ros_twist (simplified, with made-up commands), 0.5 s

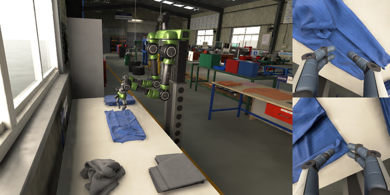R 395 -181 123, 0 0 -100, -50 -87 0, 30, tips 0 -24 145, 12 23 147, -12 23 146. L 476 152 162, 0 0 -100, 57 -82 0, 30, tips 0 24 145, 12 -23 146, -12 -23 146. Base. Camera 771 1776 746, -30 -91 -28, -95 30 3

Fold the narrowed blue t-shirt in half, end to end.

right_twist: {linear: {x: -0.011, y: 0.040, z: -0.001}, angular: {x: 0.00, y: 0.00, z: 0.00}}
right_gripper: {position: 0.030}
right_thumb: {thumb_x: 0.000, thumb_y: 0.000, thumb_z: 0.000}
right_index: {index_x: 0.000, index_y: 0.000, index_z: 0.000}
right_middle: {middle_x: 0.000, middle_y: 0.000, middle_z: 0.000}
left_twist: {linear: {x: 0.000, y: 0.000, z: 0.000}, angular: {x: 0.00, y: 0.00, z: 0.00}}
left_gripper: {position: 0.030}
left_thumb: {thumb_x: 0.000, thumb_y: 0.000, thumb_z: 0.000}
left_index: {index_x: 0.000, index_y: 0.000, index_z: 0.000}
left_middle: {middle_x: 0.000, middle_y: 0.000, middle_z: 0.000}
cmd_vel: {linear: {x: 0.011, y: -0.040}, angular: {z: 0.001}}
